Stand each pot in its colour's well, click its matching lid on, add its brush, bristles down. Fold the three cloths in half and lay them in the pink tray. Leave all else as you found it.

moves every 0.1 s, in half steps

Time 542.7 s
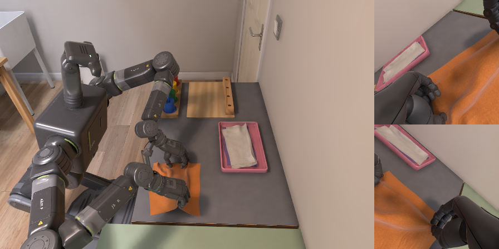C542 R480706381501600506599498510000t515546621i521559625m504557624r487554622l473556609e404662315 L477718428500600497400500502033t514478624i521430625m504430625r488429622l472428609e468639502

L502502502t501493499i500501500m500501500r500505500l500505500
Lt502485497i500505499m500503499
L502502502t502476494i500509498m500505499
L502502502t503473491i500513497m500507498
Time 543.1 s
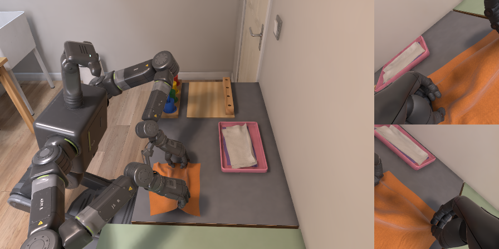C542 R480706381501600506599498510000t515546621i521559625m504557624r487554622l473556609e404662315 L477718428501600497400501502015t516464622i521435624m504432624r488434622l472432609e467638502

L500500502m500507498r500502500l501502500
L500500502t501494498m500506499r500504500l501504500
Lt498521507i500493502m500498502r500499500l500499500
L502498502m500496503r500498500
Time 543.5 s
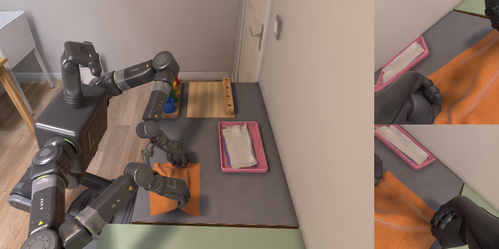C542 R480706381501600506599498510000t515546621i521559625m504557624r487554622l473556609e404662315 L478718428500600497400500502000t517455619i521441623m504438623r488437622l473435609e467638502

Lm500495503
Li500495502m500495503
Lt500506501m500495502
Lt500506502m500494503
